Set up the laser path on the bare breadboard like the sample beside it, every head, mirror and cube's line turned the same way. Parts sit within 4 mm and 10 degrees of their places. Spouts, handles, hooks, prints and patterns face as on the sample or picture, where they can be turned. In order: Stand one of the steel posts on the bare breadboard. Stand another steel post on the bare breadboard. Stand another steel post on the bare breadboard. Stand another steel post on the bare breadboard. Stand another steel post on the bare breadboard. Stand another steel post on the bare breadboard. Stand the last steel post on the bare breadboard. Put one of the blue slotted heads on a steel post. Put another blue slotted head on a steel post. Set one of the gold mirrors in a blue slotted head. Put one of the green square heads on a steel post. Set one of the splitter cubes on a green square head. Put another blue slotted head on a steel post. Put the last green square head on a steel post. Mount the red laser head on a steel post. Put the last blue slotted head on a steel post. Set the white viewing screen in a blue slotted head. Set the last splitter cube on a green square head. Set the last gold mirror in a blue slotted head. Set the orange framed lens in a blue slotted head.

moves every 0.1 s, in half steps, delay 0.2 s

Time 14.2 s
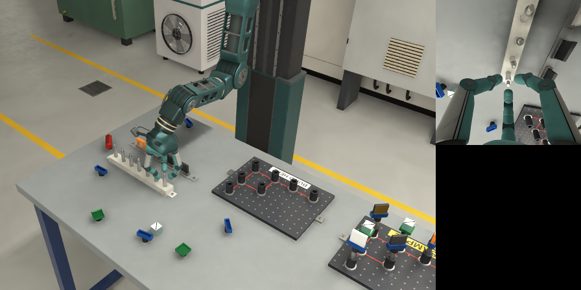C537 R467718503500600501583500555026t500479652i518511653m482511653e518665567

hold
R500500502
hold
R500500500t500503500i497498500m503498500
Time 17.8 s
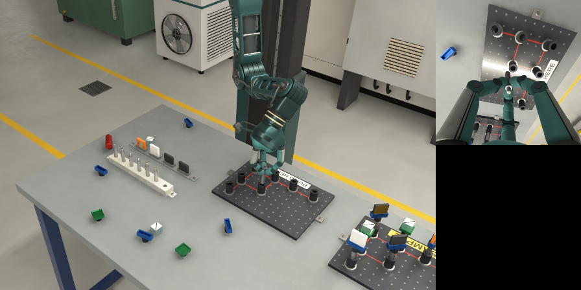C537 R546706494499600500583501556005t500489651i510506652m490506652e535664561

R600498489
R592500489
R575504490500498498500
R556508493
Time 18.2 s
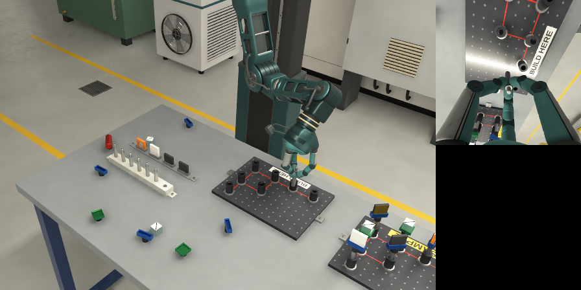C537 R568706492499600500583500556005t500489651i510506652m490506652e546660553

R535510497
R519510498
R506508499
hold
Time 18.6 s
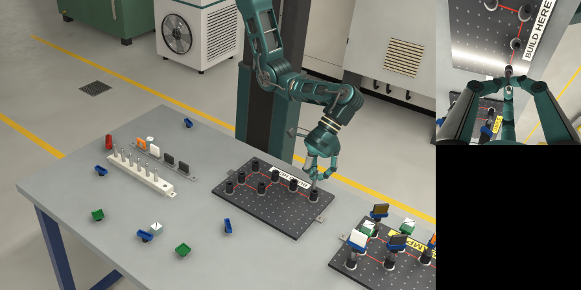C537 R579708490500600500582500557005t500489651i510506652m490506652e551657550

hold
hold
hold
R498500500502500498500
R498504500505500495500
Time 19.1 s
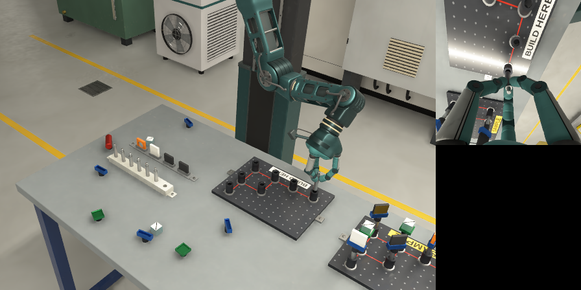C537 R579708490500600500582500557005t500489651i510506652m490506652e551657550

R496508497505500495500
R498510498
R500512500
R500512500
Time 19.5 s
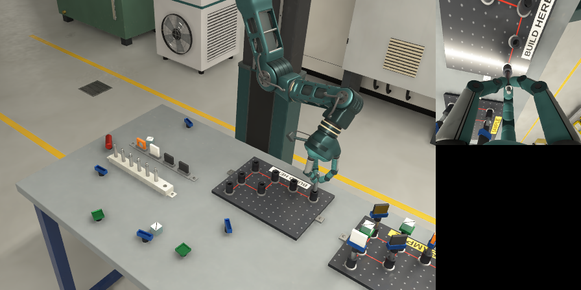C537 R579710490503600503582496557005t500489651i510506652m490506652e550657549

R500512502
R500510502
R500512500
R500512500t500521487i471483476
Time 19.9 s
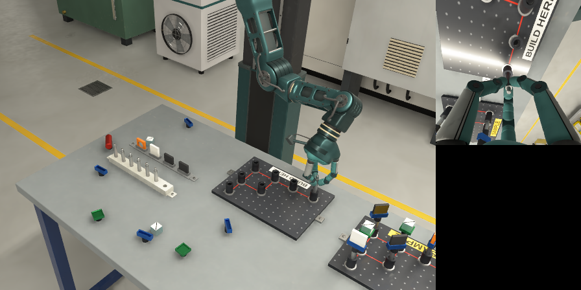C537 R579712490503600503582496557005t500489651i510506652m490506652e550657549

R500510500
R500510500
R500512500
R500512500
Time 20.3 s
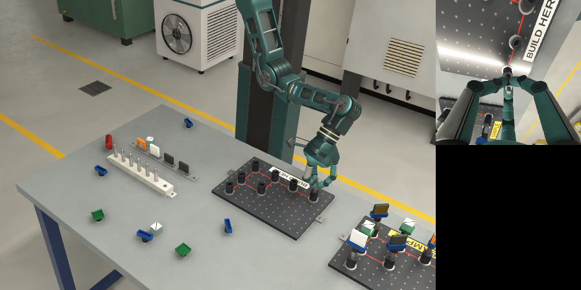C537 R579715490503600503582496557005t500489651i510505652m490506652e550657549

R500510500
R500510500
R500510500
hold
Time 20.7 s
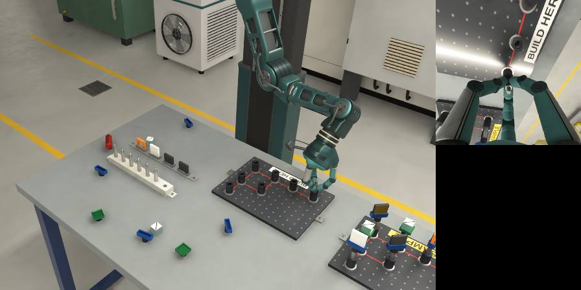C537 R579717490503600503582496557005t500489651i510505652m490506652e550657549

hold
Rt500515492i478488485m521488485
R500500500t500504498i493496496m507496496
Rt500499500i501500500m499500500
R500496500t500499500
R498484500t500498500i501501500m499501500
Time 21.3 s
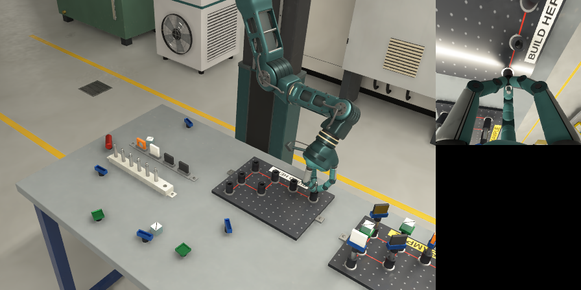C537 R579718490503600503582496557007t500488652i510506653m490506653e550657549

R498468500t500498499i501501499m499501499
R498450502t500494499i506503499m494503499
R493440503t500493500i507504499m493504499
R475452505i506503500m494503500
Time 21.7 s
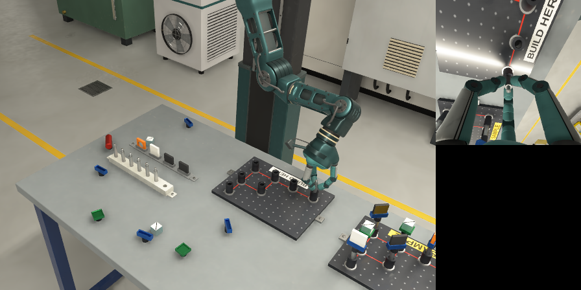C537 R579713490503600503582496557012t500485652i512507652m488507652e550657550

R449470508
R420488513t500499501
R401496517500500502500
R390502519
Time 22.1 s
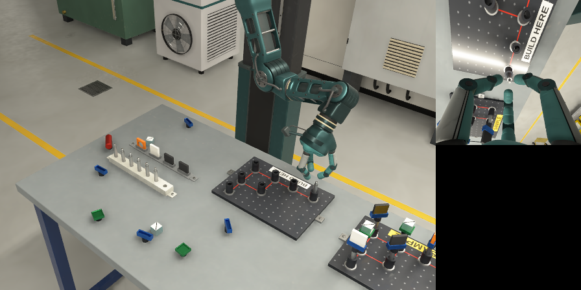C537 R572704491503600503582496557026t500479652i518511652m482511652e545660553

R386502521500502502500
R388502519
R390502519498500502500
R388504519
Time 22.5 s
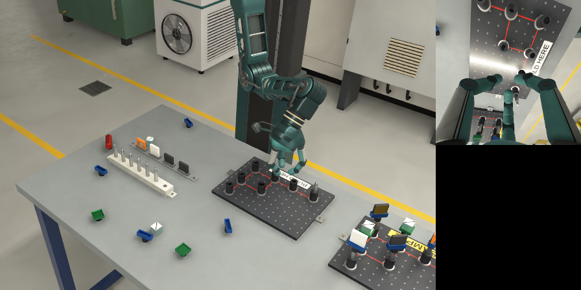C537 R548704495503600503583496556026t500479653i518511652m482511652e534664562

R388504519
R388502519500502502500
R388502519
R390502519499500504500
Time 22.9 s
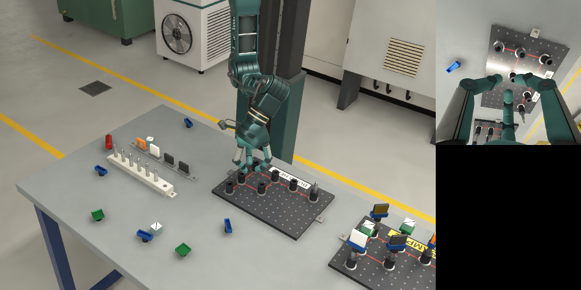C537 R525705499503600502583497556026t500479653i518511652m482511652e527666571

R390500519
R388500519
R388502519498502502500
R388502519
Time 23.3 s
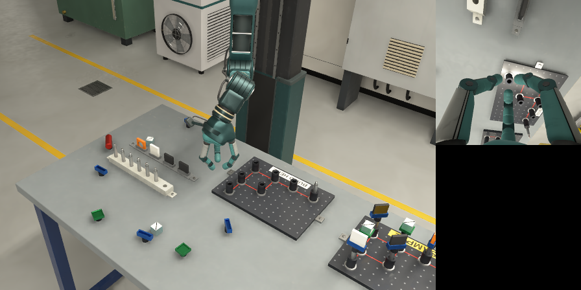C537 R501705503502600502583498556026t500479653i518511652m482511652e525666574

R390502519
R395502518499500504500
R403502516
R418504514
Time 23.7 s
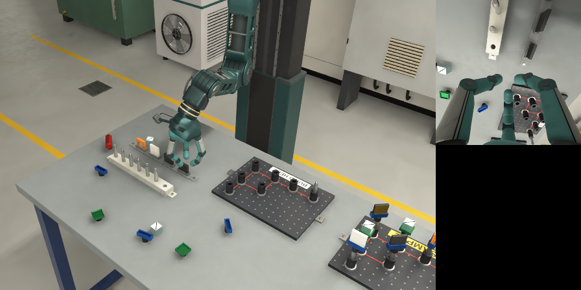C537 R478706506501600500583499555026t500479653i518511652m482511652e522666571

R433508511
R456526508
R477542504
R491552502
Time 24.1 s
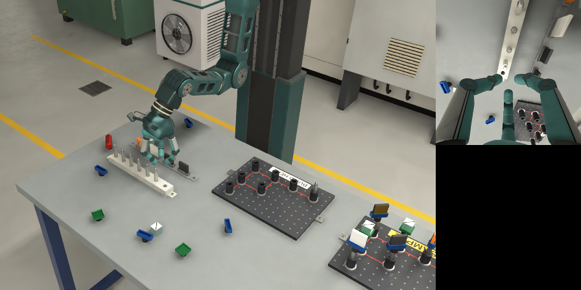C537 R462707509500600500583500555026t500479653i518511652m482511652e517665568

R498550502
R502540500
R502526500
R500512500
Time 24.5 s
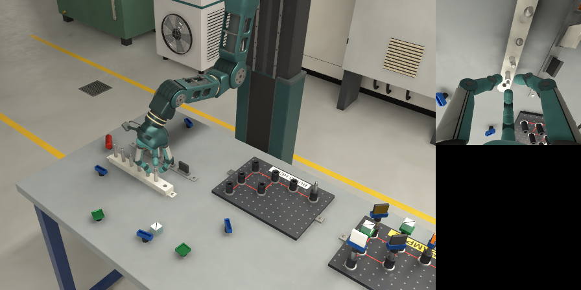C537 R460718509500600500583500555026t500479653i518511652m482511652e517665569

hold
hold
hold
Rt500505500i497498501m503498501
hold
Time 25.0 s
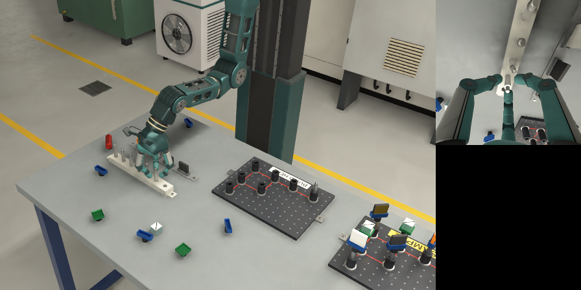C537 R460720509500600500583500555026t500479653i518511652m482511652e517665569

Rt500506500i496498500m504498500
Rt500505500i495497500m505497500
Rt500505500i495497500m505497500
Rt500505500i495497500m505497500
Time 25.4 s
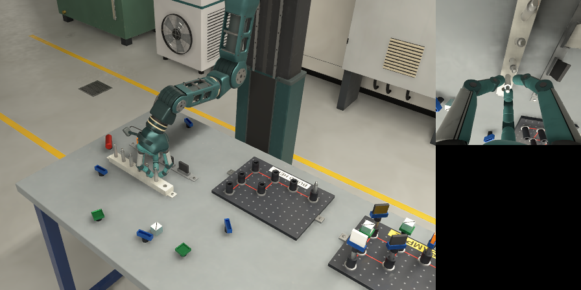C537 R460720509500600500583500555016t500485653i515508653m485508653e517665569

Rt500506500i495497500m505497500
Rt500501499i498499499m502499499
Rt500510494i487493492m513492492
Rt500518489i477487483m524486483
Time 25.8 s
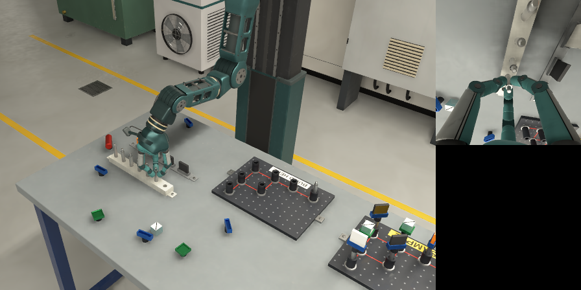C537 R460720509500600500583500555009t500488654i511506654m488507654e517665569

Rt500525484i471483476m530483475
Rt500523485
R500492500t500518489i478487484m523486483
R500478500t500516491i480488486m521488485
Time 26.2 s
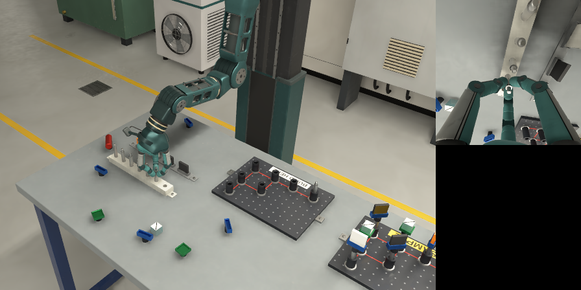C537 R460720509500600500583500555005t500490652i509505652m490506652e517665569

R502460500
R502444498m522487485
R516444499
R537458497t500517490i478488485m523486484
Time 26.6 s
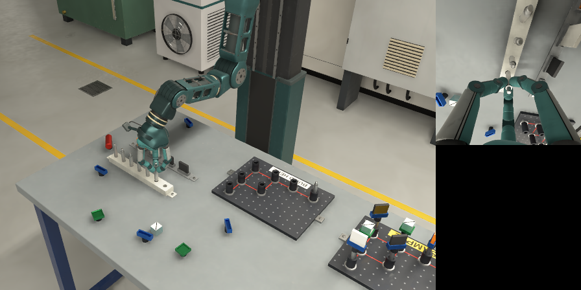C537 R460713509500600500583500555006t500490652i510506652m489506652e517665569

R566478497t500519488i476486482m526485481
R589490493t500522486i473485479m528484477
R605496492t500523486i472484478m529483477
R610498491
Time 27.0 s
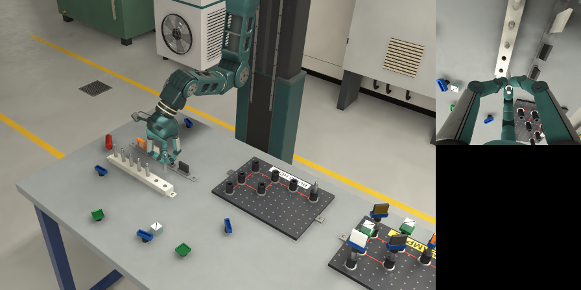C537 R472707508500600500583500555005t500490652i510505652m489506652e522666572

R612498491
R610498491
R610498491
R610498491500498498500
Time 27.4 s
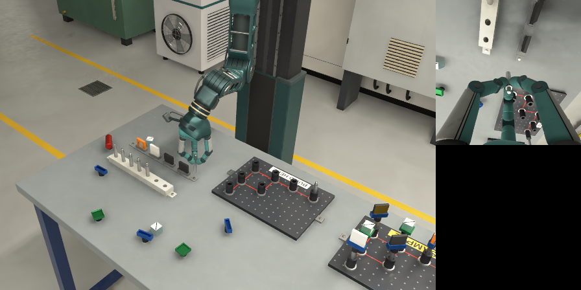C537 R496706507499600500583501555005t500490652i509505652m489506652e526666578

R612498489
R612498489
R612498489
R610498491
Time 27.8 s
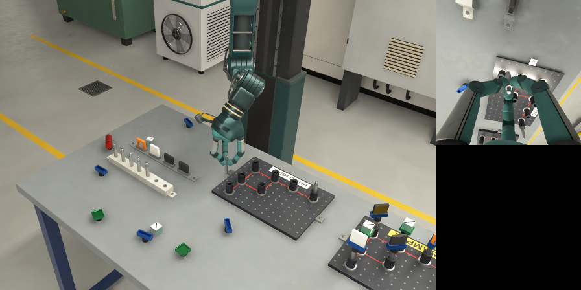C537 R519706505499600500583501556005t500490652i509505652m489506652e526666578

R610500491
R612500491
R608500490500498498500
R602500489
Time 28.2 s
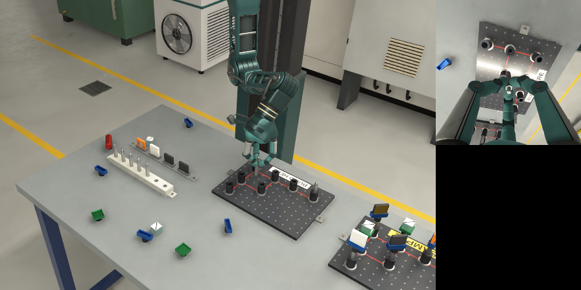C537 R542705504499600500583501556005t500490652i509505652m489506652e530666571

R589502491
R573504494
R549508497
R529512499t500520487i475486481m527484479
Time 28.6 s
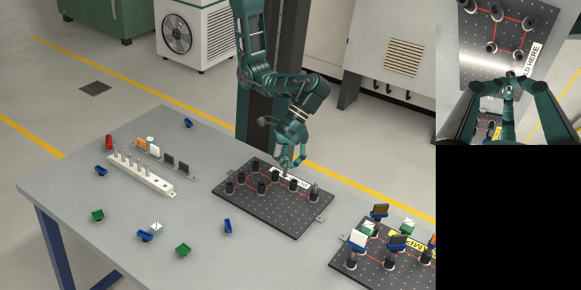C537 R562706502499600500582501557005t500490652i509505652m489506652e538664563

R513510498t500516491i480489487m522487485
R504506499
hold
Ri479489486
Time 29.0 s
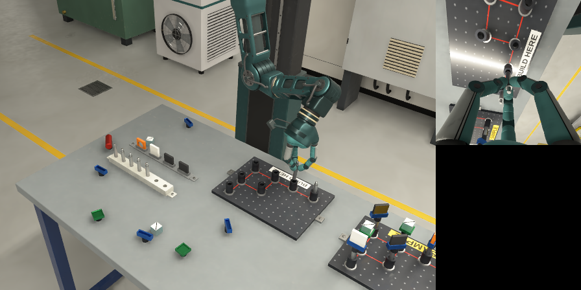C537 R566708502500600500582500557006t500490652i510506652m489506652e540663562

hold
R498500500500500498500
R496504497503500494500
R494508497
R496512499
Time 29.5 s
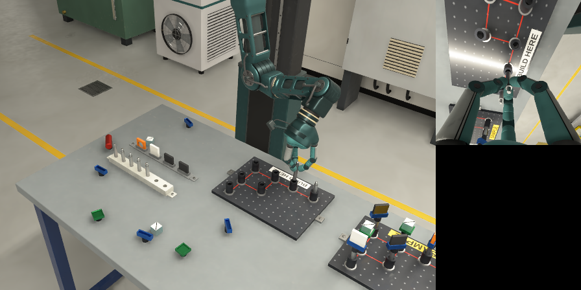C537 R565708502502600501582498557006t500490652i510506652m489506652e539663562

R500512500
R502510500
R500510500
R500512500
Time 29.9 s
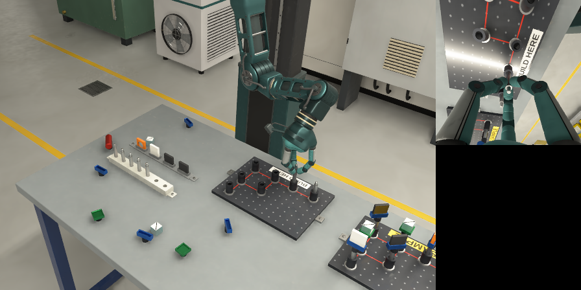C537 R565711501502600501582497557006t500490652i510506652m489506652e539663562

R500512500
R500512500
R500512500
R500510500
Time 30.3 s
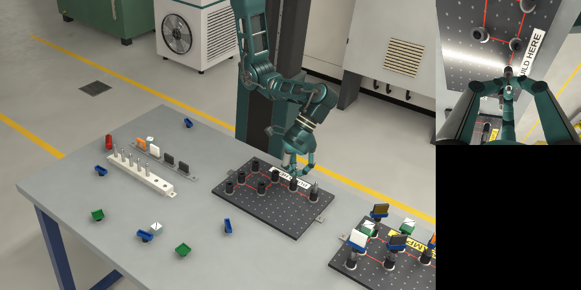C537 R565713501502600501582497557006t500490652i510506652m489506652e539664563

R500510500i479489486
R500512500i479489486
R498512500i479489486
R498510500i479489486
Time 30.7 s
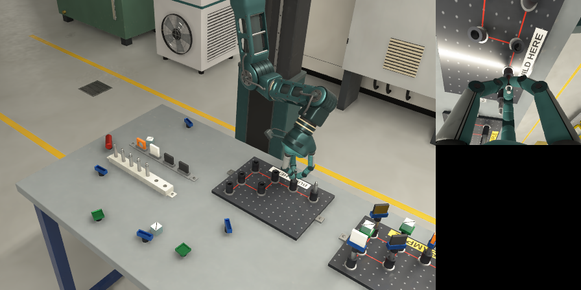C537 R565716501502600501582497557006t500490652i510506652m489506652e539664563

R500510500i479489486m522487484
Ri479490486m522487484
R500500500t500517490i478489485m523486483
Rt500519488i475487482m526484480
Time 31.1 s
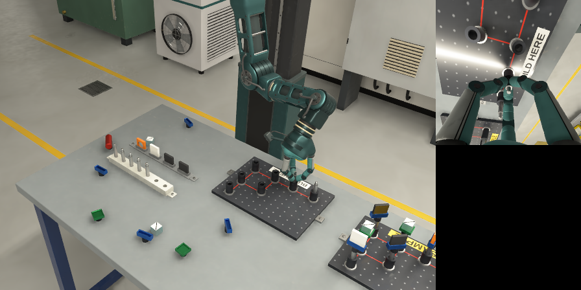C537 R565718501502600501582497557006t500490652i510506652m489506652e538664563

Ri475487482
Ri475487482
Ri475487483
Ri475487483
Rt500518489i476488483m525485481
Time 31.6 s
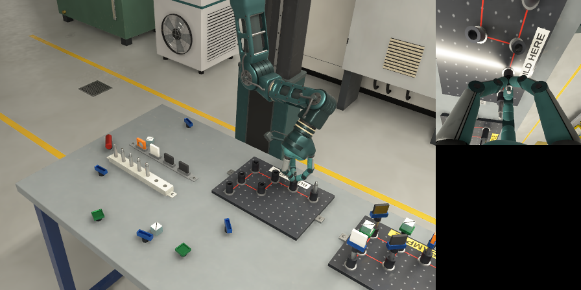C537 R565717501502600501582497557005t500490652i510506652m489506652e538664563

Rt500509495i488494493m513492492
R500498500t500499500i500500501m501500500
Ri501500500m499500500
R498496500t500499500i501501500m499501500
R498488500t500499499i501501499m499501499
R500476500t500497499i502501499m498501499
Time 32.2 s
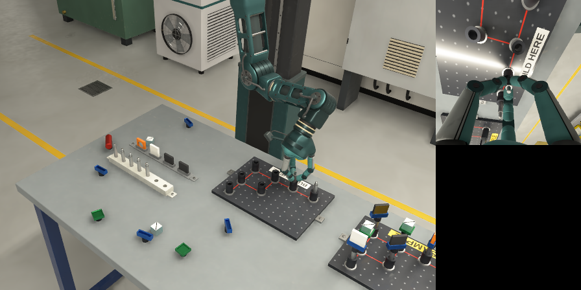C537 R565717501502600501582497557010t500488652i511507653m487507653e538664563

R500462500t500492500i507504499m493504499
R498446500i506504500m494503500
R483448503
R462462505502502500500m499501501
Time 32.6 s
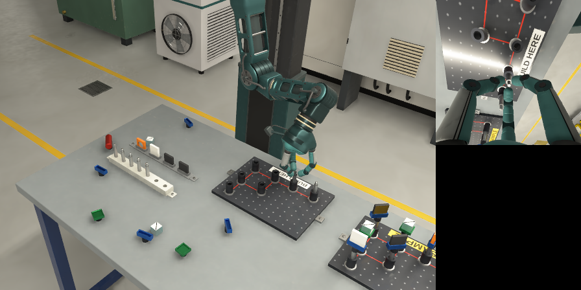C537 R565709501502600501582497557022t500481652i516509652m483510652e539664562

R435482508502506500500t500499500
R412494511500508500500
R397502515500508502500
R393504516500506502500
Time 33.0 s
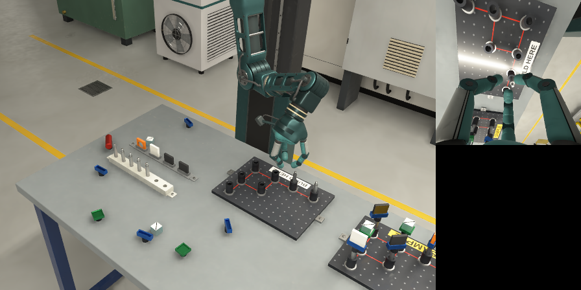C537 R553704503503600502584497554026t500479652i518510652m481511653e534665566

R391502513500506502500
R393502514500508502500
R393502514500508502500
R393502516500508502500
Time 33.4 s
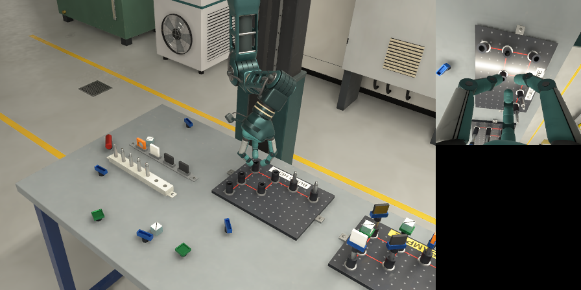C537 R530705506502600502587497549026t500479652i518510652m481511653e527666574

R391502515497508504500
R393502514497508504500
R393502514500508502500
R393502514500508502500
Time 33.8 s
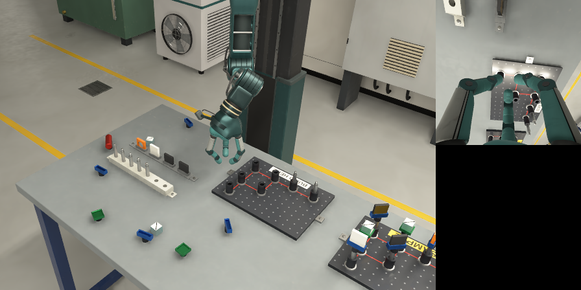C537 R507705509502600501590498544026t500479652i518510652m481511653e526666579

R391502513500508502500
R391502513499508504500
R391500513499508504500
R393502514500508502500
